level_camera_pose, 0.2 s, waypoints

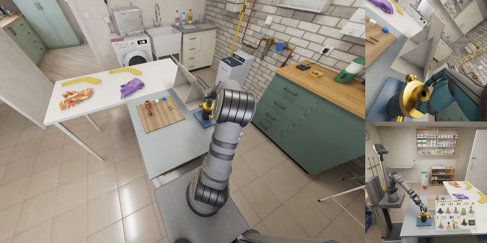R 173 547 614, 1 100 1, 0 -1 100, 19, tips 10 16 104, 15 58 105, 5 38 53. Base. Head -26 50. Camera 695, 0 77 64, 100 0 0
R543637403501600501500499600019t500500500i500500500m500500500 B500500500 E500500

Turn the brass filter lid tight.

R543637403501600500510500599004t513522494i501480493
